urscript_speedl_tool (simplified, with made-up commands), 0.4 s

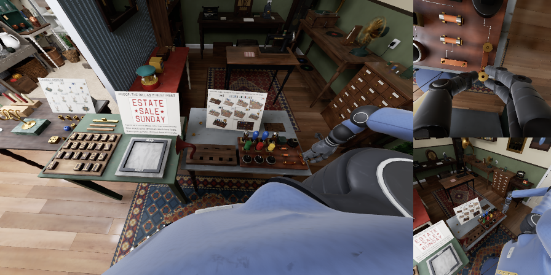R 621 763 381, 0 100 -1, 100 0 4, 12, tips 0 -19 176, 15 15 178, -15 15 178. Base. Head -20 54. Camera 877, -1 81 58, 100 1 0

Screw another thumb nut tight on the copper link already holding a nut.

speedl(in_tool([-0.001, 0.005, 0.050, 0.00, 0.00, 0.00]), a=5)
rq_move(255)
set_thumb([0.000, 0.000, 0.000])
set_index([0.000, 0.000, 0.000])
set_middle([0.000, 0.000, 0.000])
set_base([0.000, 0.000, 0.000])
set_head([0.00, 0.00])
